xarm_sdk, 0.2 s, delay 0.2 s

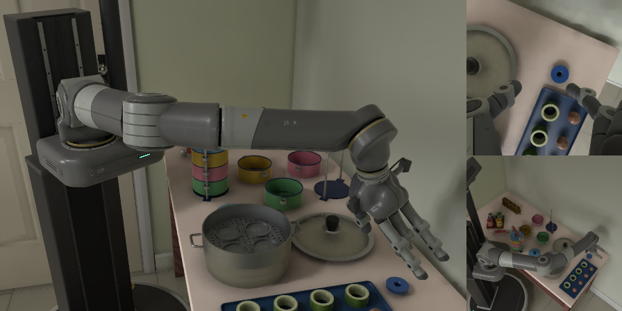R 737 325 125, 5 33 -94, 98 -17 -1, 72, tips 0 -49 176, 30 125 157, 0 47 178, -30 125 157. Base. Camera 1144 -460 707, -68 60 -43, 66 75 -1
arm.set_servo_cartesian([737.1, 325.3, 125.1, -179.4, -19.2, 79.8])
arm.set_gripper_position(403)
arm.move_thumb(0.0, -49.0, 175.6)
arm.move_index(30.3, 125.1, 156.6)
arm.move_middle(0.0, 46.5, 177.9)
arm.move_ring(-30.3, 124.8, 156.8)
base.move(0.0, 0.0, 0.0)

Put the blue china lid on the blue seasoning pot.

arm.set_servo_cartesian([780.6, 335.6, 59.4, -179.8, -18.9, 87.1])
arm.set_gripper_position(405)
arm.move_thumb(0.0, -49.4, 175.6)
arm.move_index(30.3, 125.4, 156.8)
arm.move_middle(0.0, 46.6, 177.9)
arm.move_ring(-30.3, 124.2, 157.5)
base.move(0.1, 0.0, 0.0)
